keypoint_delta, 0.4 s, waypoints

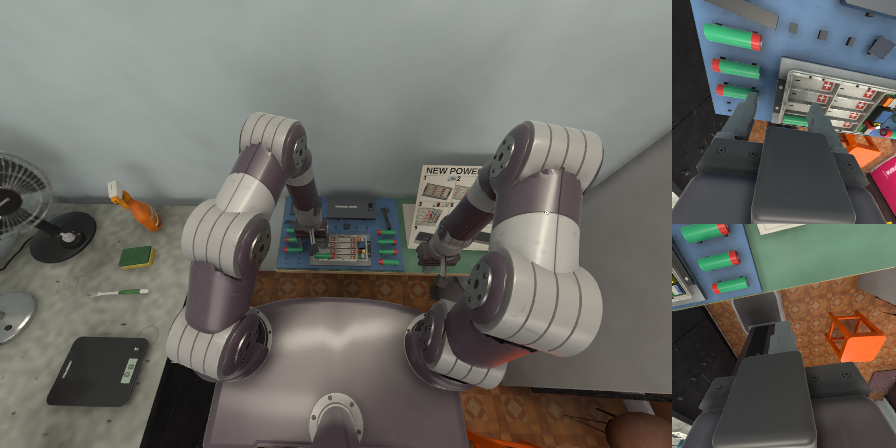R 264 730 277, 0 100 0, 100 0 -2, 0. L -75 787 389, 0 100 0, 100 0 -2, 73. Base. Camera 1731, 0 86 50, 100 0 0

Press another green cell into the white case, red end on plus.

R499500500495500500504499500 L435506561499500501499500501 B500500500
